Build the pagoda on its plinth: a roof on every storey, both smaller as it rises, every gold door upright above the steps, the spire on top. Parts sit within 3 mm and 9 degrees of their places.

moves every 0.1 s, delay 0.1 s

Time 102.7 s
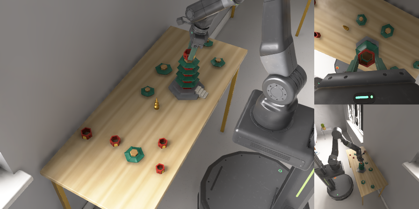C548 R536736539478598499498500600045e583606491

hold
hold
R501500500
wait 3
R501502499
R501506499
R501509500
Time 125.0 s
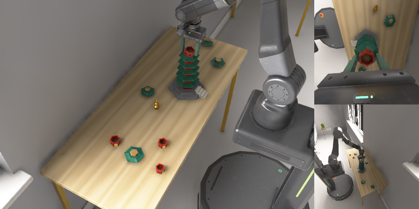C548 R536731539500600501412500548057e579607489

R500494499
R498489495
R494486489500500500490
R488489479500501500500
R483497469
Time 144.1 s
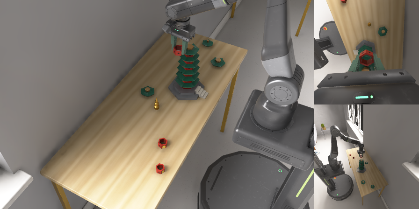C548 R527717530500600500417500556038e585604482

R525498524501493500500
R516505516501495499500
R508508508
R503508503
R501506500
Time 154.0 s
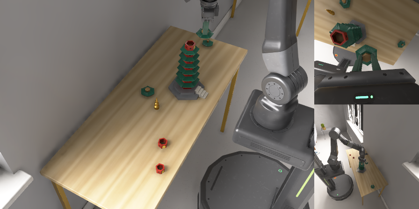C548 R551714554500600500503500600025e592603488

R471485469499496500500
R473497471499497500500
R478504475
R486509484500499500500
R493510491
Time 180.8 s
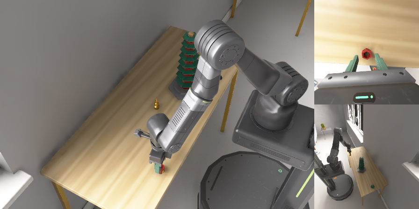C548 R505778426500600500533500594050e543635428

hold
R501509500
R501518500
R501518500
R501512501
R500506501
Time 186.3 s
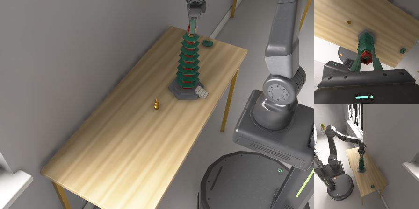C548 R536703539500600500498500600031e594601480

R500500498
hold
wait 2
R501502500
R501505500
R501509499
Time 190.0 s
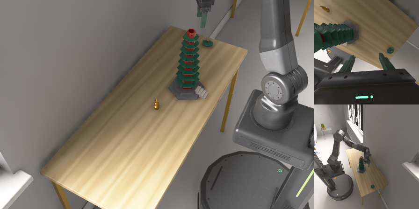C548 R551720578500600500488500599074e583612509

R514538535500497500500
R514538535501497500500
R515537535501497500500
R515537535501497500500
R515537535501497500500
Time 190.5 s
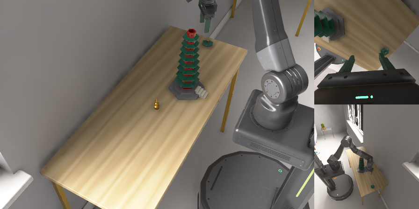C548 R559741597500600499482501598074e579626529

R515537535501496500500
R514537535501496500500
R514537535500497500500
R514537533500497500500
R512534529
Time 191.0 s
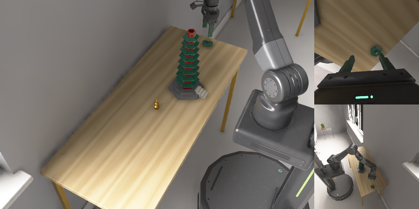C548 R566761616500600499476501597074e579645548

R510530523501498500500
R506524514
R504518507
R501510502
R500504499
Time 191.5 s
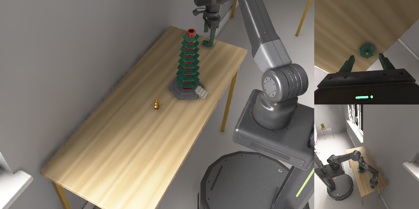C548 R570775626500600499474501596074e580657556

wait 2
R501499499
hold
R500500499
R500506499
R500513499
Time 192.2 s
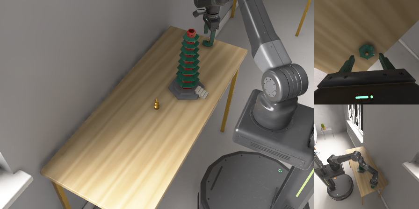C548 R570776625500600500474500596074e579658556

R500519499
R500520499
R500516499
R500510499
R501505499
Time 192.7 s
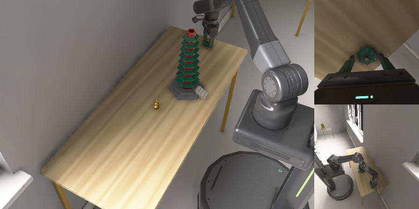C548 R570786626500600500474500596074e578664559

hold
hold
R500498499500500500477
hold
hold
R500499499
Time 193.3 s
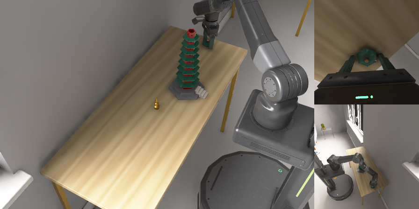C548 R570787625500600499474500596060e578664559

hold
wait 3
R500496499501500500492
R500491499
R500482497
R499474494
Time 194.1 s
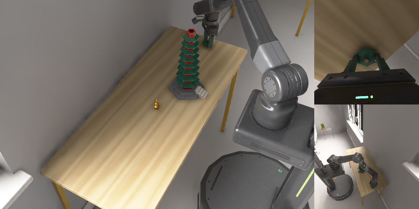C548 R570785625500600500474500596055e579661558

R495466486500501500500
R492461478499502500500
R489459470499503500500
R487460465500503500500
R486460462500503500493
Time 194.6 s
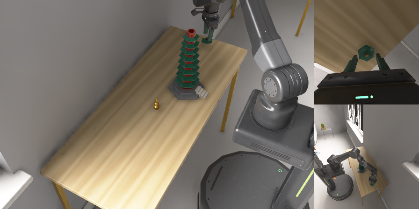C548 R566766615500600500477500597047e578643545

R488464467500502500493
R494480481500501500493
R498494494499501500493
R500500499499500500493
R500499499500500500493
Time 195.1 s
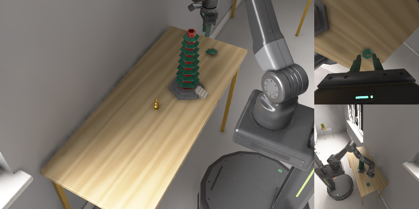C548 R562755605500600500480500598030e578634537

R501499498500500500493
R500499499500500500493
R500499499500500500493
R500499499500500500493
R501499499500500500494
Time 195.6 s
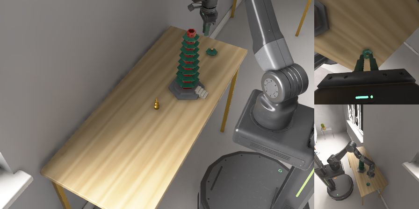C548 R562755604500600500480500598012e578634537

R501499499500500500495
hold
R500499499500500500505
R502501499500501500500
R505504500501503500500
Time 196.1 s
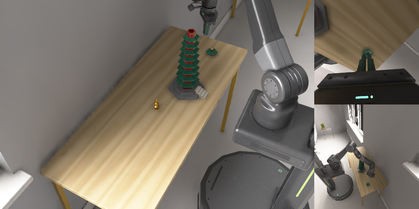C548 R562755605500600500480501598010e578634538

R513512501501508500500
R520521502500514500540
R523529503500516500540
R522533504500514500540
R516531502500510500524
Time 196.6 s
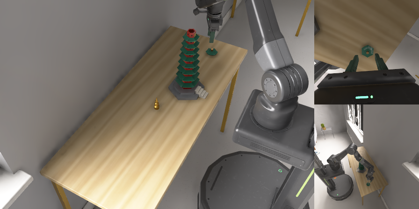C548 R571767606500600500502500600049e580640544

R509525500501506500500
R503516499
R501509499
R500503499
R500501499
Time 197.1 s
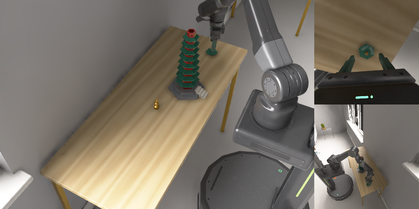C548 R574776607500600500507500600074e580645548

hold
hold
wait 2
R500505499
R500513499
R500519499
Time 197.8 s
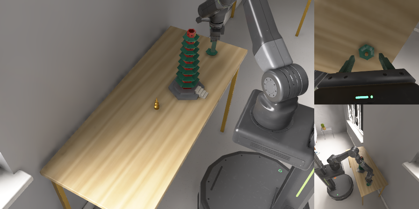C548 R574779607500600500507500600074e579647549

R500520499
R500517499
R500511499
R501505499
hold
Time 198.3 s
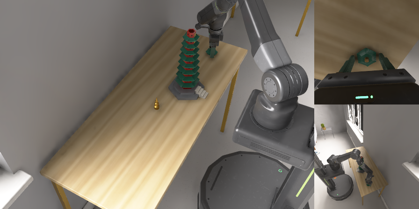C548 R574787607500600500507500600074e578652552

hold
R500499499500500500477
hold
hold
hold
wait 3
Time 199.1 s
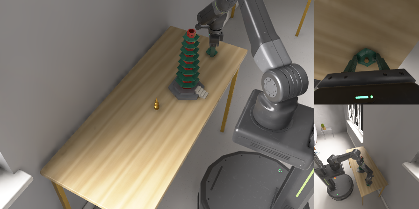C548 R574787607500600500507500600055e578653553

hold
R500496499500500501493
R499491498
R497482493500500500500
R495473488
R491463481500499500500
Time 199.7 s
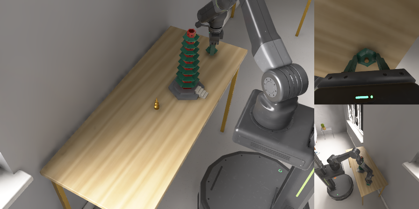C548 R572780604500600500507500600055e578647549

R488456476
R486453473500499500500
R485452471
R485452471499498500500
R485452471
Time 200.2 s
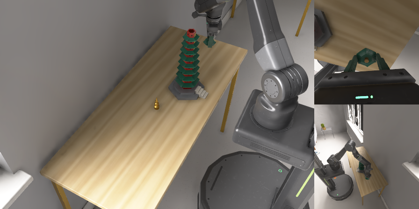C548 R565756591500600500505500600055e579627531

R485452471500499500500
R486452471500499500500
R485452471
R485452471499499500500
R485452471500498500500
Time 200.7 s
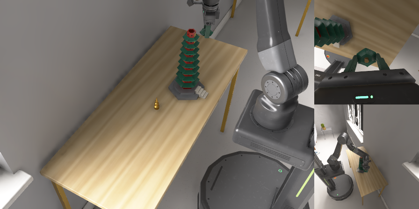C548 R557730576500600500503500600055e583612509

R486452471
R486452471
R485453471499499500500
R484455470499498500500
R483459468
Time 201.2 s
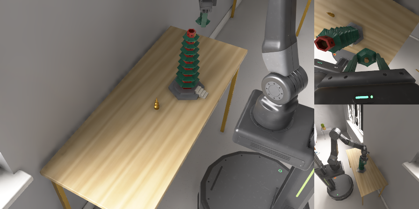C548 R549706560500600500500500600055e591604490

R481469464500499500500
R479480461
R480492462500499500500
R483502468499499500500
R489509478499499500500
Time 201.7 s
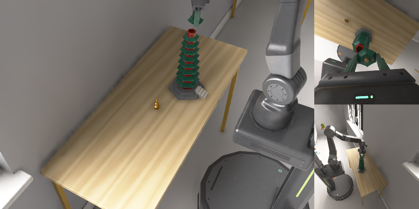C548 R538697542501600500498500600055e596601479

R494510488
R498508495
R499505499
R500502500
hold
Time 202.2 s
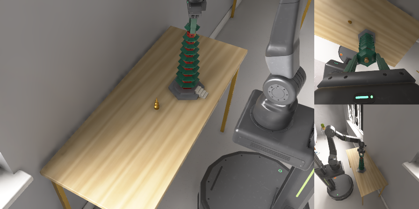C548 R537701539500600500498500600055e595601479

hold
R501502500
R500505500
R500508500
R500508500
R501507500
